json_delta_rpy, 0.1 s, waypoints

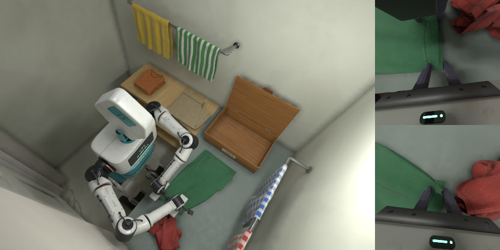R 454 -94 815, 1 6 -100, -10 -99 -6, 41. L 314 -81 817, 1 5 -100, -11 -99 -5, 41. Base. Camera 583 -324 2303, -24 45 -86, 84 54 5

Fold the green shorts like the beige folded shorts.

{"right": {"position": {"x": 0.1, "y": -0.5, "z": -3.1}, "rotation": {"roll": -0.2, "pitch": 0.2, "yaw": -0.2}, "grip": 0.30}, "left": {"position": {"x": 1.0, "y": 2.0, "z": -2.0}, "rotation": {"roll": -0.1, "pitch": 0.1, "yaw": 0.1}, "grip": 0.29}}
